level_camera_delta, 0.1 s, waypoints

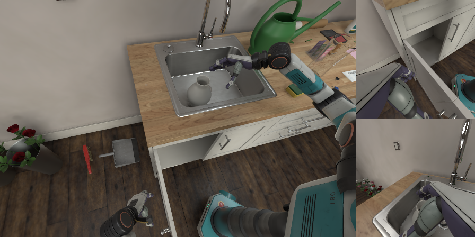R 215 506 506, -58 73 -36, -53 0 85, 93, tips 15 -10 122, 21 104 119, 4 105 123, -13 105 119, -28 101 98. L -54 801 22, 42 87 -26, 11 -33 -94, 93, tips 15 10 122, 21 -103 119, 4 -105 123, -13 -106 119, -28 -102 98. Camera 1379, 7 86 50, 100 -8 0

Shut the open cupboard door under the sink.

R505489483499498500500t500501500i500501500m500500500r500499501l500500500 L509525499501508501500
